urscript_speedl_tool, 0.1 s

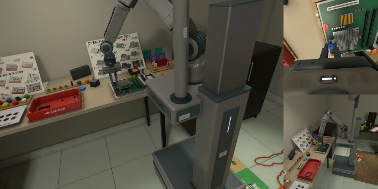R -224 463 936, 0 100 0, 97 0 23, 17. Base. Camera 544, -6 52 85, 99 11 0

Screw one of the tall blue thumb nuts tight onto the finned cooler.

speedl(in_tool([0.000, 0.000, 0.000, 0.00, 0.00, 2.07]), a=5)
rq_move(230)
set_base([0.000, 0.000, 0.00])
